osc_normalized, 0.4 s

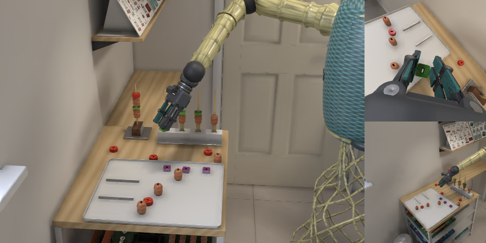R 787 65 207, 44 44 -78, 71 -71 0, 33. Base. Camera 287 1757 1049, 22 -88 -43, -97 -24 0

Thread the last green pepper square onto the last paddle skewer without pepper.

[-0.242, -0.496, 0.250, 0.000, 0.002, -0.318, 0.59, 0.000, 0.000, 0.000]
